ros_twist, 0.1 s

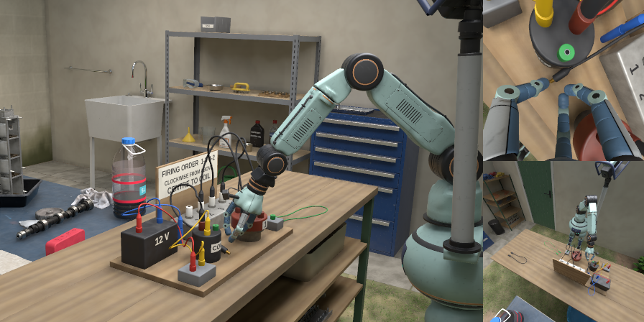R 538 302 919, 38 18 -91, 51 -86 4, 20, tips 0 -34 147, 9 5 147, -8 5 147. Base. Camera -187 1554 1491, 48 -85 -24, -87 -50 3

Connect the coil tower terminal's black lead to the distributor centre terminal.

twist: {linear: {x: 0.009, y: 0.012, z: -0.052}, angular: {x: 0.00, y: 0.00, z: 0.00}}
gripper: {position: 0.020}
thumb: {thumb_x: 0.000, thumb_y: 0.000, thumb_z: 0.000}
index: {index_x: 0.000, index_y: 0.000, index_z: 0.000}
middle: {middle_x: 0.000, middle_y: 0.000, middle_z: 0.000}
cmd_vel: {linear: {x: 0.000, y: 0.000}, angular: {z: 0.00}}
